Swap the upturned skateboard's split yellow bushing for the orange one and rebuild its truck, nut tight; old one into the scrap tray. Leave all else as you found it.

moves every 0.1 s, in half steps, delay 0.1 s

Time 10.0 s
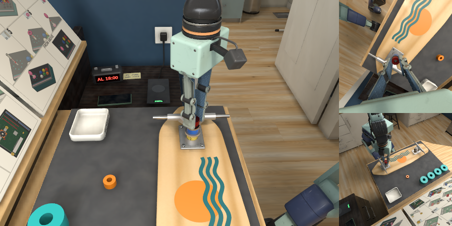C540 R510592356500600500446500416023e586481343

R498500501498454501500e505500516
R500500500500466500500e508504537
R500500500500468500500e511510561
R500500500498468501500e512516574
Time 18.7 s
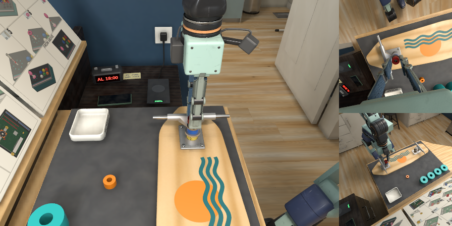C540 R510591356500600500505500400034e590490372

R499500498500582500500
R501500497500602500500
R499500498500604500500
R500500500500602500500
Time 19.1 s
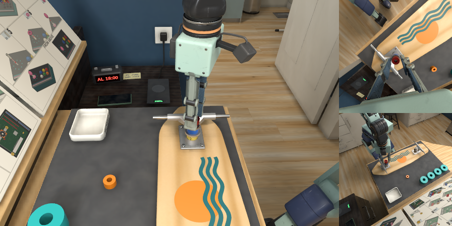C540 R509591356500600500447500415036e590488367

R500500500500604500500
R500500500500604500500
R500500500500602500500
R500498500500604500500
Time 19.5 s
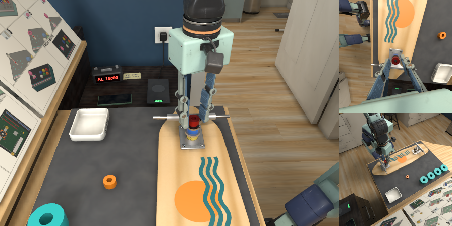C540 R510591356500600500402500478036e589484359

R500500500500602500500
R500500500500602500500
R500500500500604500500
R500500500500606500500
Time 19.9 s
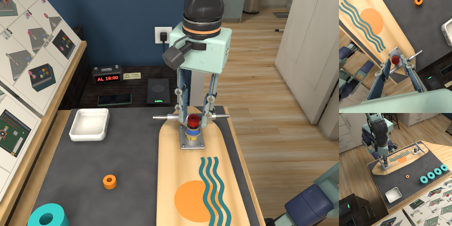C540 R509591356500600500415500553036e588483353

R500500500500606500500
R500500500500602500500
R500500500500602500500e498498489
R500500500500604500500
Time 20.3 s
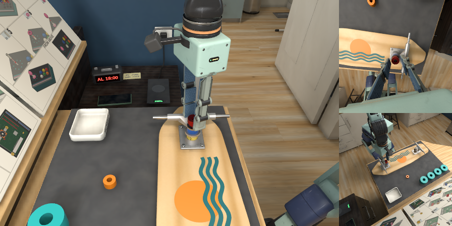C540 R509591356500600500479500598036e588482349

R500500500500604500500
R499500498500604500500
R500500500500602500500
R500500500498604501500
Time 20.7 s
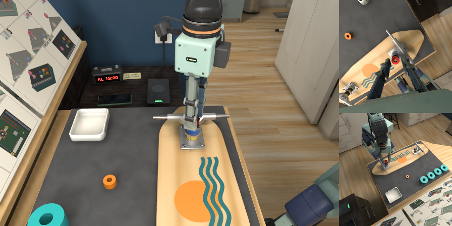C540 R509591356500600500546500589036e587482346

R500500500500604500500
R500500500500604500500
R500500500500604500500
R500500500500604500500e499500494
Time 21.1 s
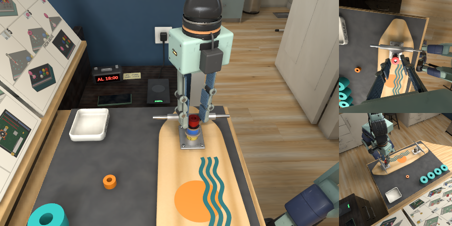C540 R509591356500600500598500520036e587481342

R500500500500604500500
R501500502500602500500
R502500499500604500500
R499500498500602500500
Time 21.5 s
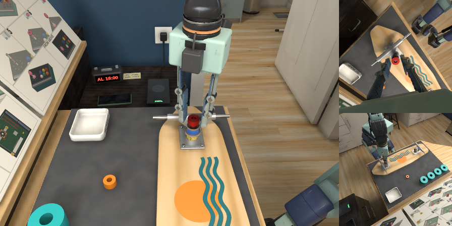C540 R509591356500600500584500445036e586481340

R500500500500606500500
R500500500500604500500
R500500500500596500483
R500500500500562500500
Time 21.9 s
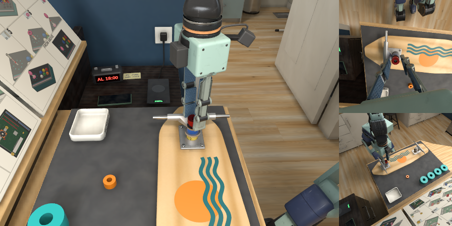C540 R509591356500600500520500402036e585481337

R500500500500524500500
hold
hold
R500500500500456500494e503500512
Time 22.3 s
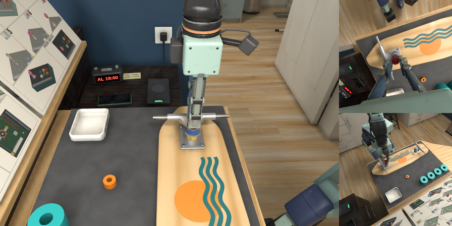C540 R509591356500600500501500400024e585481336

R500500500500412500500
R500500500500398500500
R500500500500394500500
R500500500500398500500
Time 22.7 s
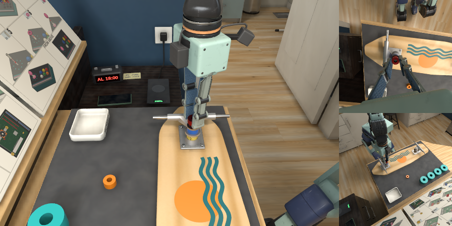C540 R509591356500600500559500419023e586481339

R500500500500396500500
R500500500500396500500
R500500500500396500500
R500500500500398500500e504500519
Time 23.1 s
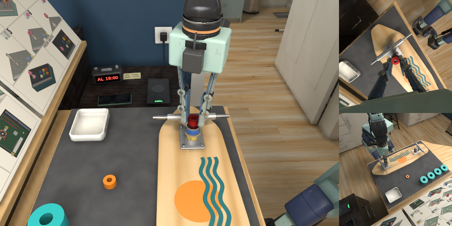C540 R509591356500600500599500484023e586481342

R500500500500396500500
R500500500500396500500
R500500500500396500500
R500500500500396500500
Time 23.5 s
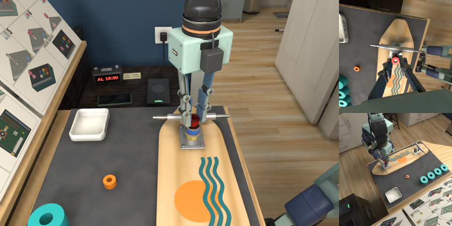C540 R509591356500600500580500560023e587481345

R500500500500398500500
R500500500500396500500
R500500500500394500500e505502520
R500500500500396500500
